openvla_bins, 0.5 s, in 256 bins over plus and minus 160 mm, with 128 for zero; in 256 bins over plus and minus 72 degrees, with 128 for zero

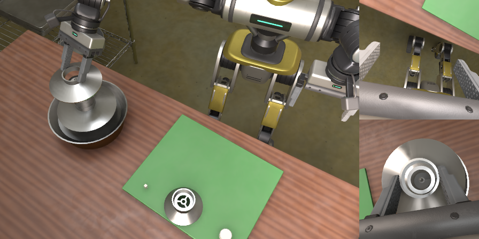R -280 -126 836, -36 82 45, -78 -53 33, 54. L 325 -28 739, 0 54 84, -94 -30 19, 110. Base. Camera 1745, 0 -54 -84

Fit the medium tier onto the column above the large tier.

129 136 140 128 128 128 105 128 128 128 128 128 128 255 128 128 128
